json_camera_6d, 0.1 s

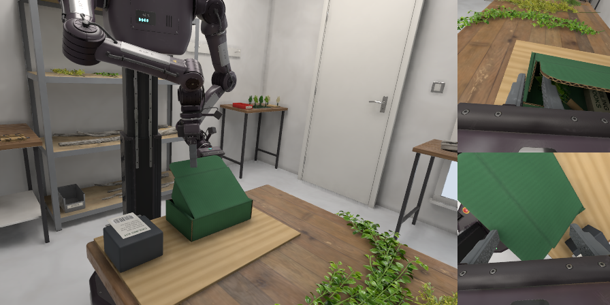R -116 23 942, 2 98 20, 13 19 -97, 110. L -19 72 1070, 59 63 -51, -70 9 -70, 25. Base. Camera 517, 7 -96 -29
{"right": {"position": [-0.116, 0.023, 0.942], "rotation": [0.991, -0.049, 0.127, 0.135, 0.192, -0.972], "gripper": 0.110}, "left": {"position": [-0.019, 0.072, 1.070], "rotation": [0.396, -0.770, -0.500, -0.704, 0.095, -0.703], "gripper": 0.025}, "base": [0.000, 0.000, 0.000]}

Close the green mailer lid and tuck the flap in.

{"right": {"position": [-0.117, 0.023, 0.941], "rotation": [0.990, -0.049, 0.129, 0.136, 0.184, -0.974], "gripper": 0.110}, "left": {"position": [0.003, 0.059, 1.102], "rotation": [0.434, -0.732, -0.525, -0.710, 0.081, -0.700], "gripper": 0.055}, "base": [0.000, 0.000, 0.000]}
